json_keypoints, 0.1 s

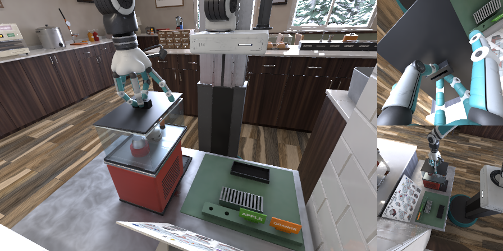R 565 -124 365, -4 3 -100, 100 1 -4, 18, tips 0 -18 146, 90 -29 145, 9 13 146, -9 13 146, -100 -33 140. Base. Camera 976 197 576, -79 -32 -53, -35 93 -4
{"arm": {"points": [570.0, -127.1, 484.9, 546.4, -123.7, 365.7, 584.3, -123.5, 364.3], "thumb": [0.0, -18.5, 146.0], "index": [89.9, -29.5, 145.0], "middle": [9.3, 13.3, 146.0], "ring": [-9.4, 13.2, 145.8], "little": [-99.6, -32.6, 140.1]}, "base": [0.0, 0.0, 0.000]}

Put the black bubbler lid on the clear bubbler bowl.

{"arm": {"points": [570.3, -125.7, 484.1, 554.7, -123.2, 364.6, 578.0, -123.0, 363.9], "thumb": [0.0, 4.6, 131.0], "index": [90.3, -29.7, 144.7], "middle": [4.0, -6.6, 134.1], "ring": [-4.6, -4.7, 135.8], "little": [-99.8, -32.7, 140.3]}, "base": [0.0, -0.2, 0.000]}
